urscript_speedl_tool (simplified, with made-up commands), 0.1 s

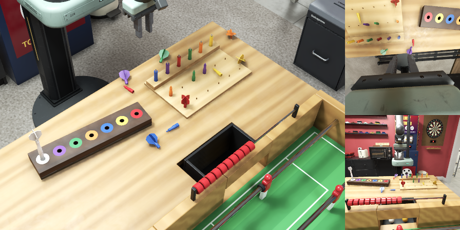R -70 915 1111, 0 100 0, -73 0 -68, 28. Base. Camera 1130, 1 76 65, 100 -1 0

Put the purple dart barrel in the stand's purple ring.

speedl(in_tool([0.084, -0.155, 0.202, 0.00, 0.00, 0.00]), a=5)
rq_move(191)
set_base([0.000, 0.000, 0.00])
